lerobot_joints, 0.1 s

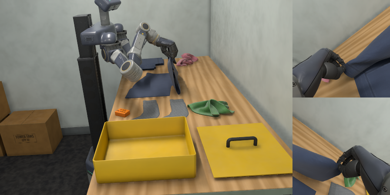R joints 60 84 -49 125 63 -99 50, 444 -224 244, 24 0 -97, 97 0 24, 0, tips 15 47 121, 23 58 126, 3 55 125, -12 50 122, -28 52 109. L joints -61 75 76 133 -42 -88 -61, 443 203 140, 23 0 -97, -97 0 -23, 0, tips 20 -49 121, 22 -60 126, 4 -46 121, -12 -49 122, -28 -51 109. Torso joints 473. Base. Camera 350 -1820 639, -5 93 -38, 100 2 -8
{"right_j1.pos": 60.2, "right_j2.pos": 83.7, "right_j3.pos": -49.3, "right_j4.pos": 125.4, "right_j5.pos": 63.4, "right_j6.pos": -99.0, "right_j7.pos": 49.8, "right_grip.pos": 0, "right_thumb_x.pos": 15.4, "right_thumb_y.pos": 47.2, "right_thumb_z.pos": 120.8, "right_index_x.pos": 22.8, "right_index_y.pos": 58.4, "right_index_z.pos": 126.0, "right_middle_x.pos": 2.9, "right_middle_y.pos": 55.1, "right_middle_z.pos": 124.6, "right_ring_x.pos": -12.2, "right_ring_y.pos": 49.8, "right_ring_z.pos": 122.0, "right_little_x.pos": -27.6, "right_little_y.pos": 52.1, "right_little_z.pos": 109.2, "left_j1.pos": -61.0, "left_j2.pos": 74.9, "left_j3.pos": 75.9, "left_j4.pos": 132.7, "left_j5.pos": -41.8, "left_j6.pos": -88.0, "left_j7.pos": -61.3, "left_grip.pos": 0, "left_thumb_x.pos": 20.4, "left_thumb_y.pos": -48.8, "left_thumb_z.pos": 120.7, "left_index_x.pos": 22.5, "left_index_y.pos": -60.3, "left_index_z.pos": 126.4, "left_middle_x.pos": 4.4, "left_middle_y.pos": -46.5, "left_middle_z.pos": 121.0, "left_ring_x.pos": -12.1, "left_ring_y.pos": -48.9, "left_ring_z.pos": 121.7, "left_little_x.pos": -27.6, "left_little_y.pos": -50.8, "left_little_z.pos": 109.2, "t1.pos": 472.8, "forward.pos": 0.0, "left.pos": 0.0, "turn_left.pos": 0.0}

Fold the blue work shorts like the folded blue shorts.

{"right_j1.pos": 61.7, "right_j2.pos": 84.9, "right_j3.pos": -49.5, "right_j4.pos": 126.6, "right_j5.pos": 65.0, "right_j6.pos": -98.1, "right_j7.pos": 51.2, "right_grip.pos": 0, "right_thumb_x.pos": 20.6, "right_thumb_y.pos": 78.3, "right_thumb_z.pos": 100.9, "right_index_x.pos": 19.4, "right_index_y.pos": 33.3, "right_index_z.pos": 113.7, "right_middle_x.pos": 4.5, "right_middle_y.pos": 43.4, "right_middle_z.pos": 118.6, "right_ring_x.pos": -12.2, "right_ring_y.pos": 50.6, "right_ring_z.pos": 122.0, "right_little_x.pos": -27.6, "right_little_y.pos": 52.1, "right_little_z.pos": 109.2, "left_j1.pos": -61.4, "left_j2.pos": 74.6, "left_j3.pos": 76.4, "left_j4.pos": 133.5, "left_j5.pos": -41.1, "left_j6.pos": -88.0, "left_j7.pos": -61.6, "left_grip.pos": 0, "left_thumb_x.pos": 21.3, "left_thumb_y.pos": -79.1, "left_thumb_z.pos": 100.6, "left_index_x.pos": 19.2, "left_index_y.pos": -32.4, "left_index_z.pos": 113.8, "left_middle_x.pos": 4.6, "left_middle_y.pos": -45.1, "left_middle_z.pos": 119.9, "left_ring_x.pos": -12.1, "left_ring_y.pos": -48.9, "left_ring_z.pos": 121.7, "left_little_x.pos": -27.5, "left_little_y.pos": -50.8, "left_little_z.pos": 109.2, "t1.pos": 473.5, "forward.pos": -0.2, "left.pos": 0.0, "turn_left.pos": 0.0}
